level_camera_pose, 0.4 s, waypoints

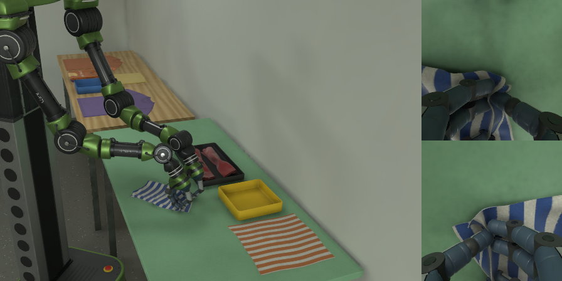R -90 999 1510, 2 99 10, -89 -3 46, 0, tips 0 -7 142, 12 4 143, -12 5 143. L -52 998 1580, -7 99 -7, 88 3 -47, 0, tips 0 7 142, 12 -5 144, -12 -6 144. Base. Camera 1014, 1 43 90, 100 -3 0
R477750627502599510411497546000t500500500i500500500m500500500 L487750645493599493588503453000t500500500i500500500m500500500 B500500500

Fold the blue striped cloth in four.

R476746628501599510412496547000t500513494i500491497m500491496 L486746645492599493588504454000t500486493i500509496m500510495
